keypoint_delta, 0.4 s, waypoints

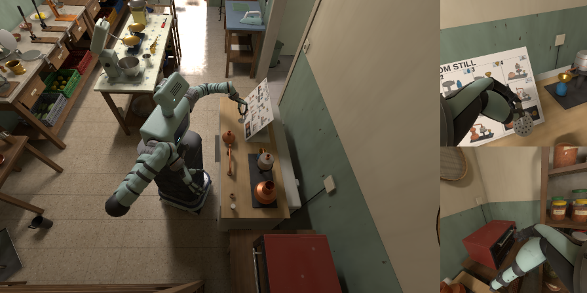R -46 804 346, 79 61 4, 7 -2 -100, 81, tips 13 -10 103, 18 89 104, 3 90 105. L 194 1028 951, 6 82 -57, -99 0 -11, 7, tips 13 -28 104, 18 -48 106, 3 -47 105. Base. Camera 1245, 3 84 55, 100 -4 0

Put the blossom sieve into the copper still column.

R500500500500500500500501500 L536405373500498501485498497t502490497i499509497m500502499 B500500500
